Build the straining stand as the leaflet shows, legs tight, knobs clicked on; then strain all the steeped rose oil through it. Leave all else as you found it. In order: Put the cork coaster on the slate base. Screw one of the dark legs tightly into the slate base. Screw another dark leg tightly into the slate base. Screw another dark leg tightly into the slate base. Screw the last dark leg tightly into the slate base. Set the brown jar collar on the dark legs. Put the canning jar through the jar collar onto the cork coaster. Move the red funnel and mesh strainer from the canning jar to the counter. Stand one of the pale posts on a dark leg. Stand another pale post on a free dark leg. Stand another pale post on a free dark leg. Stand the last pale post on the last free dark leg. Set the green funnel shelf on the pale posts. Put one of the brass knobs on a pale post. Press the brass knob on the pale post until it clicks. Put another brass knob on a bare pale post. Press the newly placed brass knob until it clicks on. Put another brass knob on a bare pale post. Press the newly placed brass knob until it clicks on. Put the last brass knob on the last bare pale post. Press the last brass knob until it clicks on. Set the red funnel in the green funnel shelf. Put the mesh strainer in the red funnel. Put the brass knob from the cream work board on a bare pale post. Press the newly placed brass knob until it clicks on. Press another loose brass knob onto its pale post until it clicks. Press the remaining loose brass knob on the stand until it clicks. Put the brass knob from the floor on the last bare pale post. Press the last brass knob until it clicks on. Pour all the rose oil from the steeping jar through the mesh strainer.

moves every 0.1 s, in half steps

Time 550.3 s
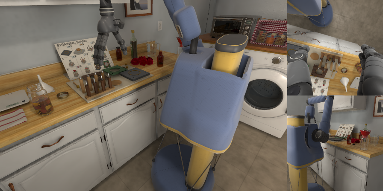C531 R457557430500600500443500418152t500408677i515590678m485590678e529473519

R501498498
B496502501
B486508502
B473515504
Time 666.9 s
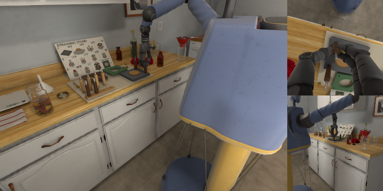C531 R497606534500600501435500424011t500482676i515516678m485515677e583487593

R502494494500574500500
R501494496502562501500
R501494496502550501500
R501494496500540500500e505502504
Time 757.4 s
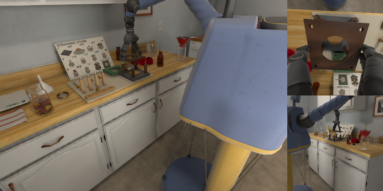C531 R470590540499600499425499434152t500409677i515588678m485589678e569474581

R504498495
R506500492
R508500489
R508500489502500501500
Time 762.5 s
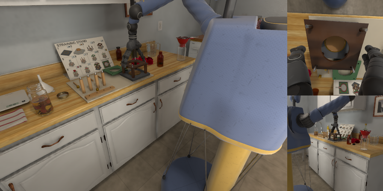C531 R474600535499600500425500434152t500399672i515600673m485599673e568478583

R501436498
R502442497e517474488
R500462497
hold
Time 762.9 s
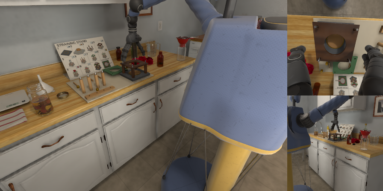C531 R474589535499600500425499434152t500399672i515600673m485599673e571472581

hold
hold
R504484521510492510500t500505503i500496503m500498502
R507468548522486521500t500514505i500488505m500489505
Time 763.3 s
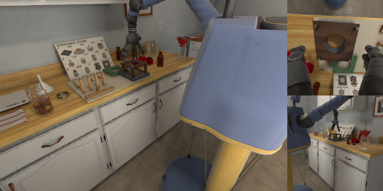C531 R474588537497600503426499433152t500400672i515600673m485599673e573472581

R515452574532480531500i500487505
R524444588537476538500t500510503i500487504m500488504e619492522
R536440592537478540500t500502501i500490502m500491502e644508531
R545440587534480541500t500499500i500487500m500486500e655532540
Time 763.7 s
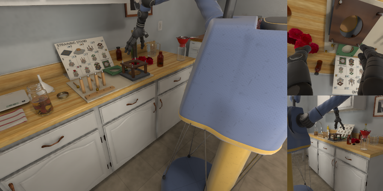C531 R478578555470593522438499422150t500413677i515585678m485586678e596470585

R549446577529482534500t500502500i500489500m500488500e651552542
R552452567524484528500t500509500i500497500m500491500e645564540
R555456559521488526500t500511500i500497500e642578534
R557456553518490523500t500510500e640588530
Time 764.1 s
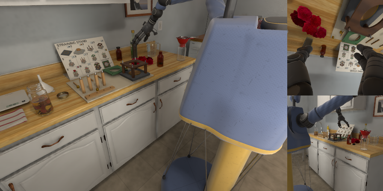C531 R488567571448579532448500415133t500420677i515576678m485574678e627482593

R561458549514492521500t500499500i500495500m500496500e636598525
R562458544513492520500t500498500i500499500m500499500e631608519
R564460541514492518500t500499500i500499500e626618512
R567460541514494515500t500509501i500494501m500495501e620628508
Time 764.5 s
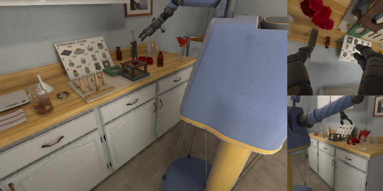C531 R501558581435567535453501412129t500421677i515573678m485572678e654502597

R571462539512494514500t500502500i500499500m500499500e613636500
R574462535509496514500t500508501i500495501m500495501
R575460534509496512500t500499499i500504499m500503499
R579460532509496512500t500500499
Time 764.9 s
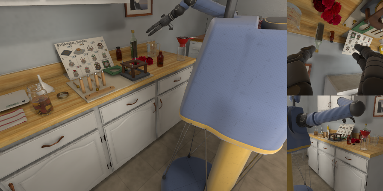C531 R516550590427557537457503410119t500428678i515569679m485569679e674530596

R588458533509498512500i500504499m500504499
R599456535508498509500
R608456536508498509500e569628455
R614456535508500509500e570620447
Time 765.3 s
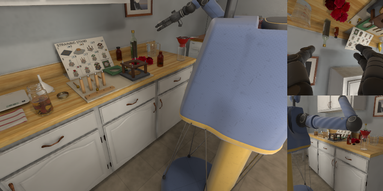C531 R534542597422550538459505409124t500426677i515573678m485573678e686557591

R635456540508500509500e574630435
R657458544508500509500e563644433
R644474536505498506500e555616434
R620486530504498505500e555582431
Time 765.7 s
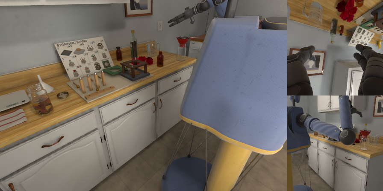C531 R562535606419543539460507409124t500426677i515573678m485573678e698581579

R621500526e567568418
R626508522502500501500e571562409
R627520518500498500500e572558401
R625532517e568554396
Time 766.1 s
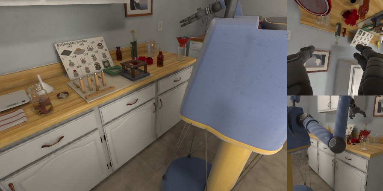C531 R587537611417542538461507408124t500426677i515573678m485573678e712593562

R621544516496500499500e565546394
R614556511494500498500e562538391
R609566505494498495500e557530391
R603574503493498492500e553520393
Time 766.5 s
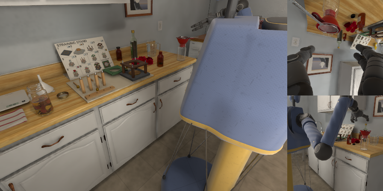C531 R612549614417544536462505407124t500426677i515573678m485573678e724601540

R593578500492500491500e547512401
R581576499490500493500e541506409
R567568498492500494500e544486408
R551558496493500492500e551462406
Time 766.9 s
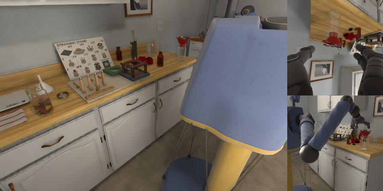C531 R630565614419549532463501407124t500426677i515573678m485573678e734602520

R536544495495500494500e548448416
R524530495e538450433
R511516498e520468463
R503506500498502499500
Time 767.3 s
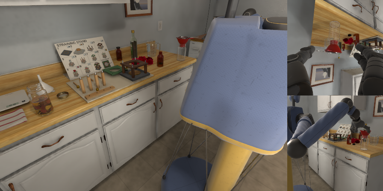C531 R636573614420552531464500407124t500426677i515573678m485573678e742593506

hold
hold
R496496499
hold
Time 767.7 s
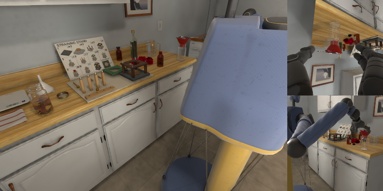C531 R636573614421553531463499407124t500426677i515573678m485573678e742592506

hold
R492496501
hold
hold
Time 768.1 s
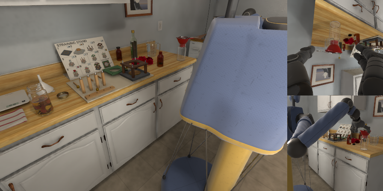C531 R636573614421553531463499407124t500426677i515573678m485573678e742592507

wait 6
R497500498
hold
hold
R497498500
hold
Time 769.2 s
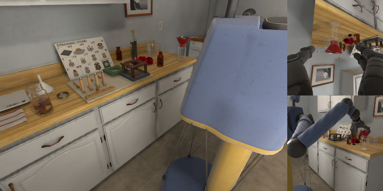C531 R636573614421553531463499407124t500426677i515573678m485573678e742592507

R493500500
R478516496500506500500e510486477
R458536496500512500500e511494466
R436556505501524498500e498522479
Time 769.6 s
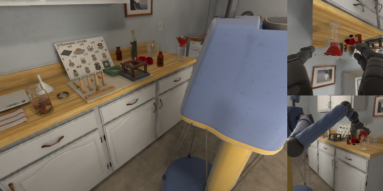C531 R630578614423553536458499409124t500426677i515573678m485573678e743591503

R418564519501534498500e485542506
R407556527500536500500e480538530
R407542527500530500500e481522548
R416528522502522501500e483506552
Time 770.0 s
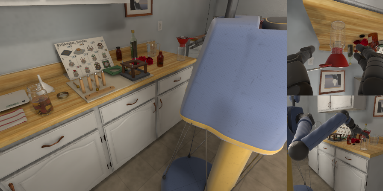C531 R613589620433553552439499421124t500426677i515573678m485573678e740597509

R429520514500516500500e486496552
R447512510500512500500e486500542
R462508507e491498528
R480502503e495500514
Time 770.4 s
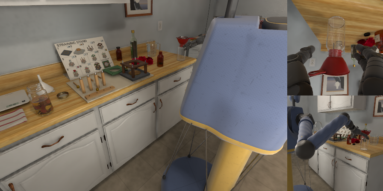C531 R603592622437553556433499425124t500426677i515573678m485573678e737596518

R493500500500502500500
R498496499
hold
hold
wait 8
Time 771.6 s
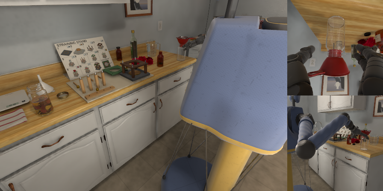C531 R603592622437553557433499426124t500426677i515573678m485573678e737595519

R486506509t500510500i500491500m500491500
R473518520t500504500i500499500m500498500
R462528531t500508501i500495501m500495501e485506534
R459530534t500504500i500495500m500495500e482508537
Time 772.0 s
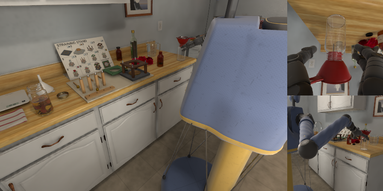C531 R598596626437553557433499426115t500432677i515569678m485569678e735595523

R462526531t500506500i500495500m500495500e484506535
R469522524t500502500i500496500m500496500e487502528
R477516518i500496500m500496500e491504518
R483510512i500496500
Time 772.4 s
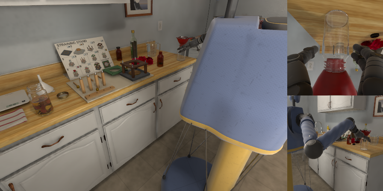C531 R592601632437553557433499426105t500436677i515564678m485563678e732595530

R489504504t500502500
Rt500501500m500498500
Rt500508500i500494500m500493500
Rt500501500i500498500m500498500
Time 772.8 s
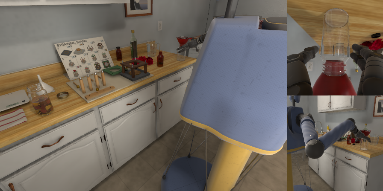C531 R591602633437553557433499426100t500437677i515560678m485560678e732595531

Rt500508500i500493500m500494500
Rt500498499i500502500m500503500
Rt500502499i500495500m500495500
Rt500501500i500495500m500495500
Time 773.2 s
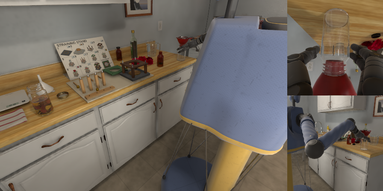C531 R591602633437553557433499426094t500441677i515557678m485557678e732595531

Rt500504500i500495500m500495500
Rt500504500i500495500m500495500
Rt500504500i500495500m500495500
Rt500504500i500495500m500495500
